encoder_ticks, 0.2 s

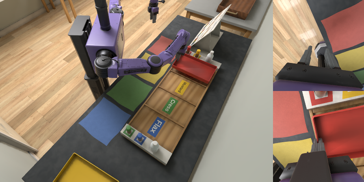R joints 83 -7 94 54 -64 -109 36, 545 92 878, 0 0 -100, 86 -51 0, 3. L joints 76 105 116 127 60 120 5, 340 431 991, 0 -1 -100, 39 -92 0, 44. Torso joints 710. Base. Camera 316 -852 1800, -6 56 -83, 100 7 -3
2990,1973,3121,2661,1322,803,2457,3,2907,3247,3370,3488,2725,3419,2103,44,710,0,0,2048

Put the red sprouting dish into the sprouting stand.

2971,1963,3127,2646,1289,816,2446,0,2908,3247,3370,3488,2726,3419,2103,44,710,0,0,2048
